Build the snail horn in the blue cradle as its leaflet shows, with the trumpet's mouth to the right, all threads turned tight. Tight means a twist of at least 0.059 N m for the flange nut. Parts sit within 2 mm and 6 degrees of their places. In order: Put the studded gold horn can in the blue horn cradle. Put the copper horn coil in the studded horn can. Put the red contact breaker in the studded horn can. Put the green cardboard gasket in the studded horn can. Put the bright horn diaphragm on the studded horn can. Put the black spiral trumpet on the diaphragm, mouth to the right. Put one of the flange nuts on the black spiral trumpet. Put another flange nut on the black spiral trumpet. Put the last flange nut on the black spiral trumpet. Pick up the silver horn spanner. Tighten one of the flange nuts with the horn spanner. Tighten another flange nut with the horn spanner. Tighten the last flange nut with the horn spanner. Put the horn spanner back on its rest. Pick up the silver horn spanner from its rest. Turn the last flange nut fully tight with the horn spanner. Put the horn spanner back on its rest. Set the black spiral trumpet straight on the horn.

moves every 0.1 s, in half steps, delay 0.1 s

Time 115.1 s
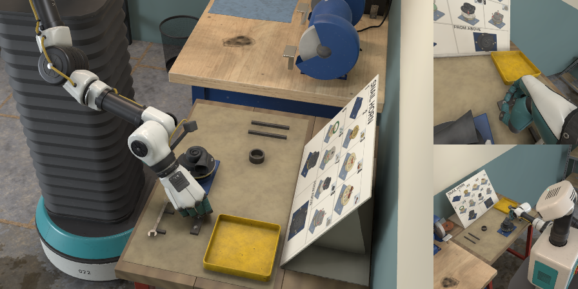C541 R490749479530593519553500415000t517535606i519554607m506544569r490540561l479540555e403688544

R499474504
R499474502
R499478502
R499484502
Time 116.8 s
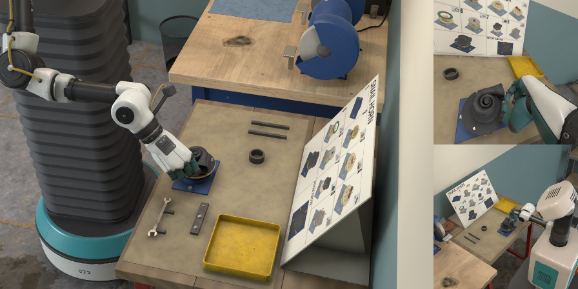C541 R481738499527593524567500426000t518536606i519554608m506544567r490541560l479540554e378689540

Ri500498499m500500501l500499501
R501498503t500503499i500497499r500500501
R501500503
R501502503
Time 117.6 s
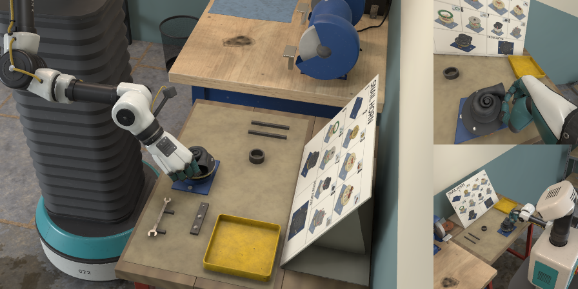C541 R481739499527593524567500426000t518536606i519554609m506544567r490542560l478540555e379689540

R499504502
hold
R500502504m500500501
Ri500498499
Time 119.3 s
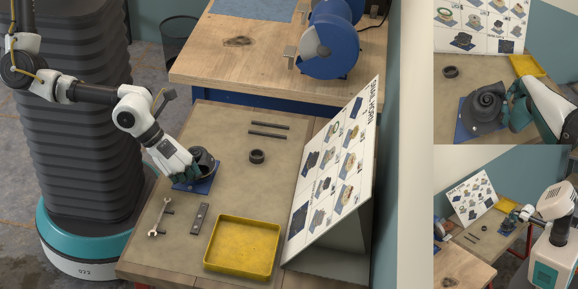C541 R481740499527593524567500426004t517533607i518560608m506544570r490540563l478539557e379690541

R501476503t500499500m500500504l500500502
R499474502r500500502
R499474502r500500501
R499476502m500500501
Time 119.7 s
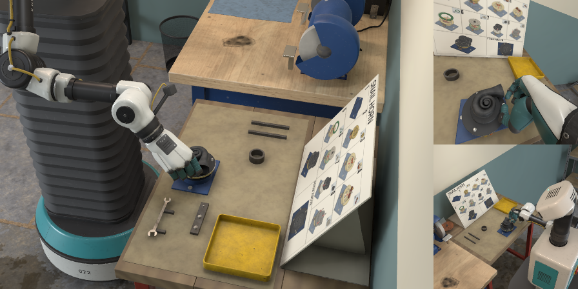C541 R481736499527593524567500426004t517533607i518561608m506543573r490540566l478539559e378689540

R499484502
hold
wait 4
R502498501
hold
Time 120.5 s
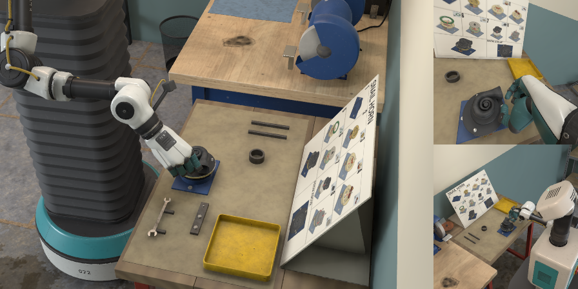C541 R481734499527593524567500426004t517533607i518561608m506543574r490540566l478539559e377687538

hold
hold
R510508465485508516500i499501500
R520522430471514534500
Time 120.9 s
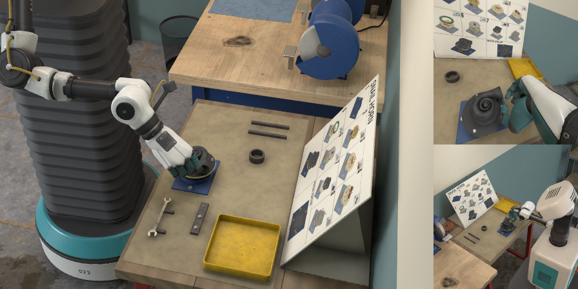C541 R481734499527593524567500426004t517533607i518561608m506543574r490540566l478539559e378687538

R528530414466518542500i500501500
R527534418468518543500
R521532433472514536500
R514526450478510528500
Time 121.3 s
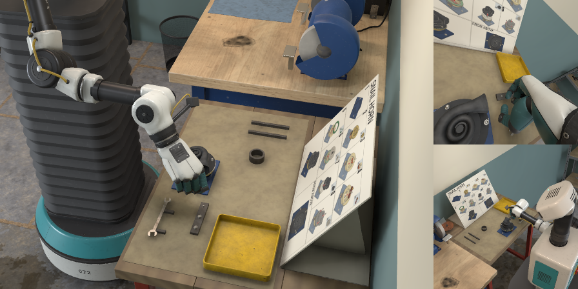C541 R485740484506600505560500420005t517532607i518562608m506543574r490540566l478539559e399690545

R509518463483508521500
R507516466484508519500
R510516465486508518500
R509514473489506517500
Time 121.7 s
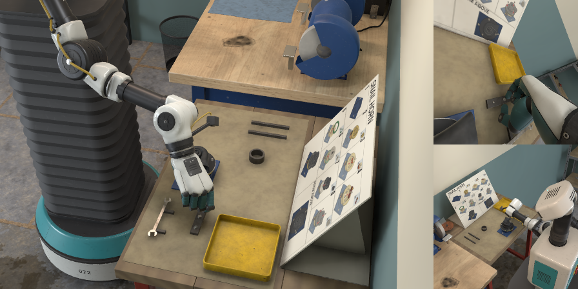C541 R486745474490599494555500416005t517532607i518562608m506543574r490540566l478539559e416685549

hold
hold
hold
R495496502498500499500
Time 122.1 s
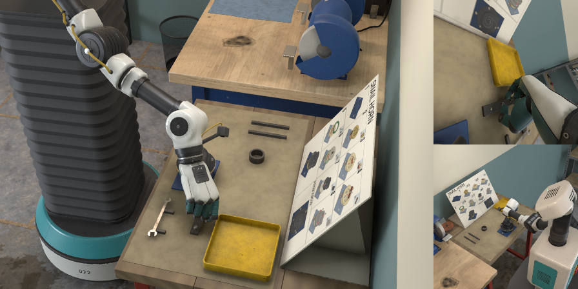C541 R488747470482598490552501415005t517532607i518562608m506543574r490540566l478539559e426678549

hold
hold
hold
R499494504
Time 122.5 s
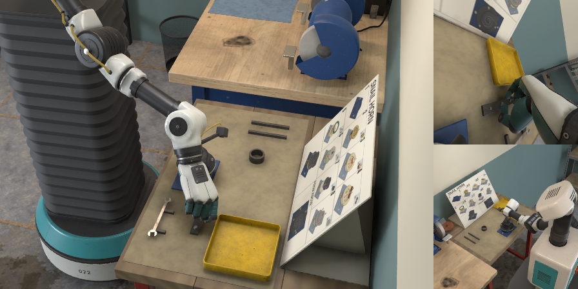C541 R487747470482598489552500415005t517532607i518562608m506543574r490540566l478539559e426678549

R497496503
R496498505
R494502504
R497504503500498500500
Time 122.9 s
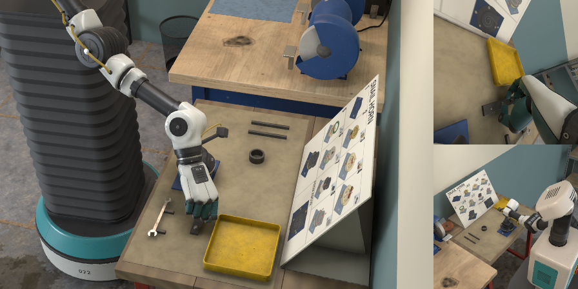C541 R487748470482598489552500415005t517532607i518562608m506543574r490540566l478539559e426678550

R497504503
R499504504
R499502504
hold
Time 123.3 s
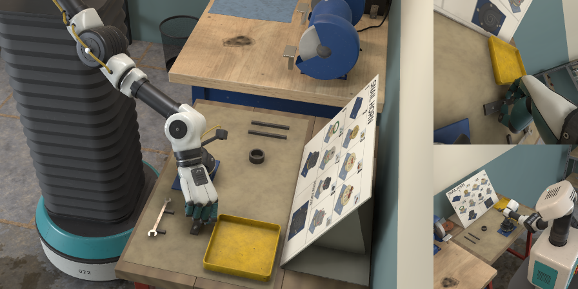C541 R487750470482598489553500415005t517532607i518562608m506543574r490540566l478539559e427678550

hold
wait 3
R494494504
R493494506
hold
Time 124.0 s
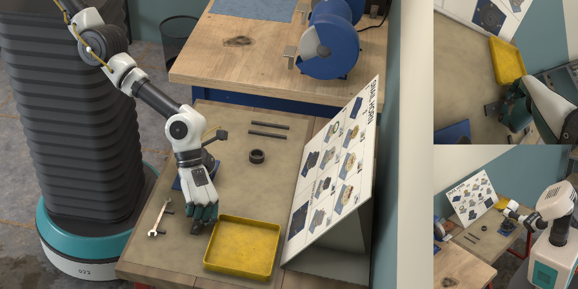C541 R487750470482598489553500415005t517532607i518562608m506543574r490540566l478539559e427678550

hold
R497494503
hold
Rt500504500i500497500
Rt500505500i500495500
Ri500495500
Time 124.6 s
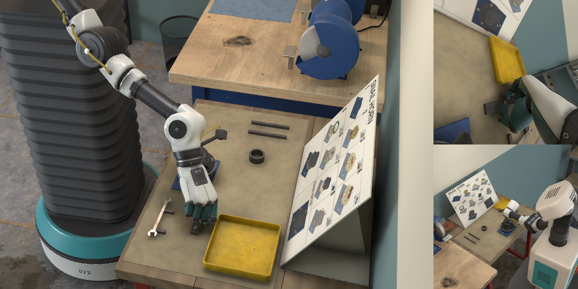C541 R487750470482598489553500415004t517533607i518561608m506543574r490540566l478539559e426678550

Ri500495500
Ri501495500
Rt500501500i501495500
Rt500499499i500499499
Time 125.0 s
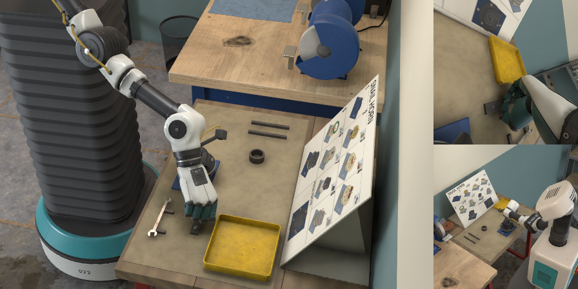C541 R487749470482598489553500415000t517537607i519555608m506543574r490540566l478539559e426678550

Rt501502497i500498498m500500497r500501498l501501498
Rr500500497
Rt501504498i501495498m500500497r500500497l501500497
Rm500500497r500500497l500500498
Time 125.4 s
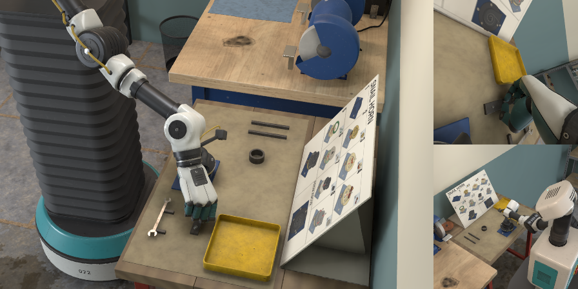C541 R487750470482598489553500415000t518536606i519555608m507543571r490540564l479540557e426678550

R497488503m500500497r500500497l500500498
R497482503m500500497r500500497l500500498
R497476503m500500497r500500497l500501498
R498474506
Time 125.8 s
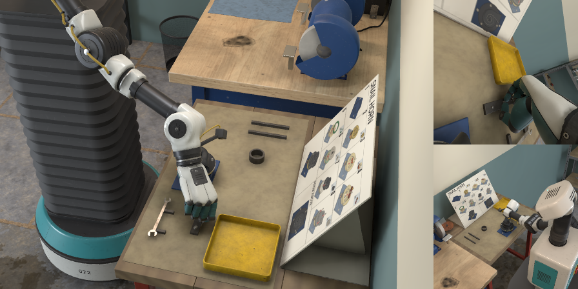C541 R487749470482598489553500415000t518536606i519554608m507544568r490540561l479539555e426679550

R499472504t500504498m500501498r500501498l500501498
R497474503
R497480501
Rm500500499r500502499
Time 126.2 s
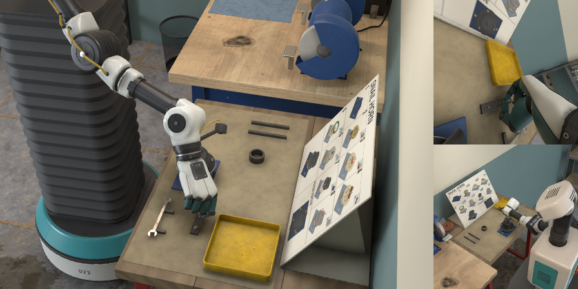C541 R487745471482598489553500415000t517536606i519554608m507544566r490541558l478541552e423681549

hold
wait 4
R499496502
hold
hold
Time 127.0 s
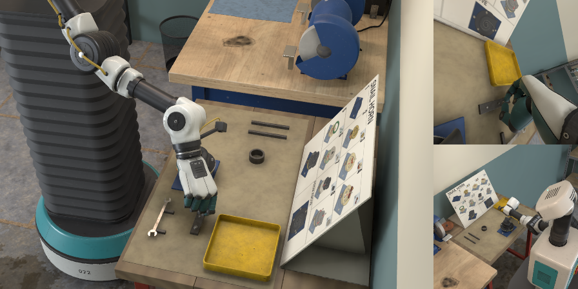C541 R487744470482598489553500415000t517536606i519554608m507544565r490543557l478541552e423681549

hold
R503472529499504502500
R509448558496508505500
R512434578495510507500
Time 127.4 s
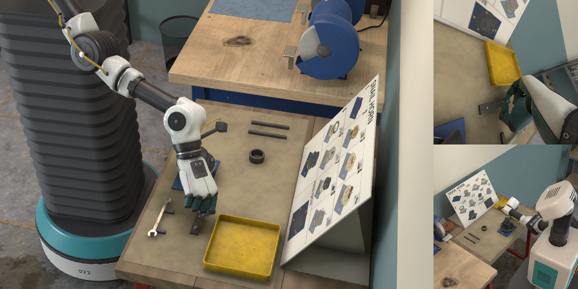C541 R487743471482598489553500415000t517536606i519554608m507544565r490543557l478541552e423681549

R511434584494512509500
R513444585496512509500
R515456590496512509500
R518474596496512509500
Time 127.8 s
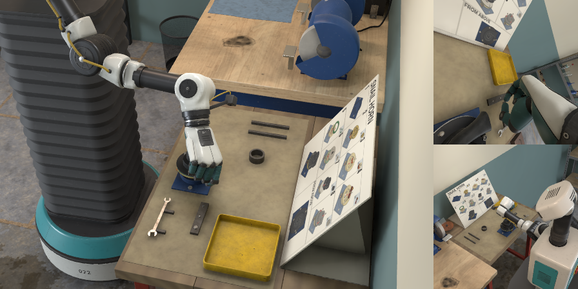C541 R490731486477596487546499411000t517536606i519554608m507544565r490543557l478541552e421687556

R518490600496514509500
R517506597497514512500
R514518588498512510500
R508534559497508507500
